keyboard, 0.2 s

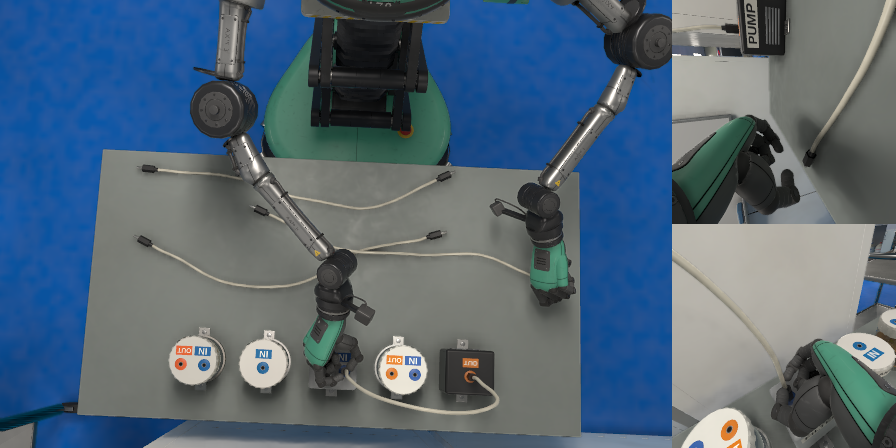R 43 1349 -69, 48 69 -54, -75 0 -66, 3, tips 17 34 107, 18 60 108, 7 43 74, -10 40 66, -22 39 60. L 475 1430 100, 68 68 -26, 36 0 93, 14, tips 17 -26 106, 17 -67 108, 6 -43 74, -10 -40 66, -22 -39 60. Base. Camera 1474, 2 99 15, 100 -2 0

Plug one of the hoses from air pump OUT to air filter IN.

R> a1 x3
